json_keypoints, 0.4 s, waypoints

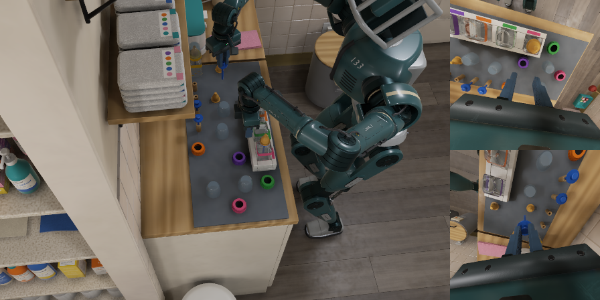R 517 -97 1091, 1 0 -100, 86 51 1, 15. L 464 178 1084, -1 0 -100, -2 100 0, 34. Base. Camera 627 984 2290, -6 -52 -85, -100 9 1
{"right": {"points": [516.4, -97.8, 1211.3, 502.5, -106.3, 1091.2, 532.4, -88.7, 1091.5]}, "left": {"points": [464.9, 178.4, 1203.8, 463.7, 205.1, 1083.8, 464.6, 151.6, 1083.8]}, "base": [0.0, 0.0, 0.000]}

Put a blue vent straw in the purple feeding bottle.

{"right": {"points": [407.5, -47.7, 1233.7, 395.2, -54.7, 1113.7, 420.4, -39.8, 1113.8]}, "left": {"points": [464.3, 178.8, 1204.1, 463.5, 205.5, 1084.1, 464.4, 152.0, 1084.1]}, "base": [-0.1, -0.1, 0.000]}
